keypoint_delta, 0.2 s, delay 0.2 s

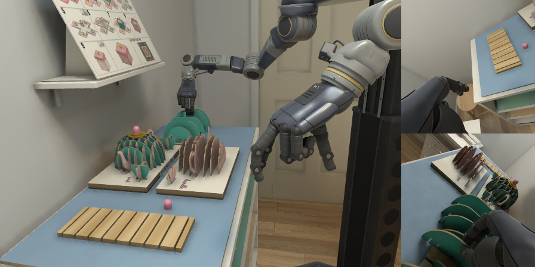R -59 332 1299, 1 100 0, -14 0 -99, 0, tips 16 42 124, 21 56 125, 4 54 123, -10 41 66, -22 39 60. L 137 212 436, 0 100 1, 100 0 10, 96, tips 15 12 123, 24 -105 125, 6 -106 126, -10 -40 66, -21 -39 60. Base. Camera 436, -2 32 95, 100 6 0

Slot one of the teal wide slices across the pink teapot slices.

R500423500t501514494i500494498m500495497r500500500l500500500 L500500500t500500500i500499500m500500500r500500500l500500500 B500500500
